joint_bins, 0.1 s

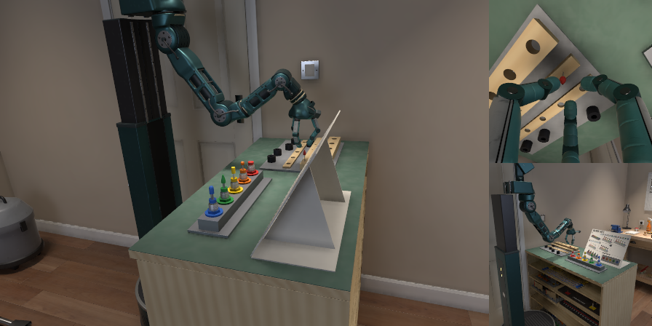R joints -3 28 97 10 -87 167, 571 48 971, -1 0 -100, -94 -34 1, 32, tips 0 -24 152, 21 12 153, -21 12 152. Torso joints 730. Base. Camera 905 -1141 1332, -41 85 -33, 91 42 -7

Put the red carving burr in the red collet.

127 129 126 128 129 128 55 128 128 128 128 128 128 128 128 128 128 128 128 128
